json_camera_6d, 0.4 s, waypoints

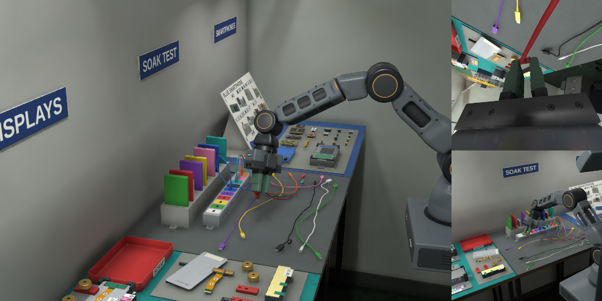R 97 107 1676, -15 98 -14, 88 19 44, 13. Base. Camera 802, 0 -94 -34
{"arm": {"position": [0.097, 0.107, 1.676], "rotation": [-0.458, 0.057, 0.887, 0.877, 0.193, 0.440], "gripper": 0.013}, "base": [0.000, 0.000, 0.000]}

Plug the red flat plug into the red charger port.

{"arm": {"position": [0.061, 0.061, 1.726], "rotation": [-0.717, -0.292, 0.633, 0.655, 0.029, 0.755], "gripper": 0.000}, "base": [0.000, 0.000, 0.000]}
